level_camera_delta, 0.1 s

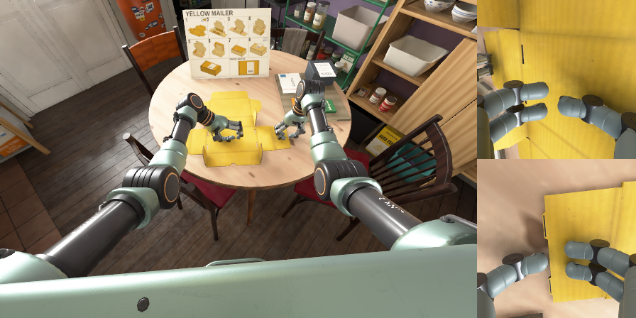R 204 634 523, -12 99 -1, -99 -12 -6, 16, tips 0 -17 129, 12 16 131, -12 16 130. L -7 615 506, 66 75 5, -75 66 -4, 8, tips 0 10 125, 12 -15 131, -12 -16 130. Base. Camera 1396, 0 84 55, 100 0 0

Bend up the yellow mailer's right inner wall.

R489501501500500500500t500500500i500500500m500500500 L502511498499500498511t500511507i500500500m500500500 B500500500
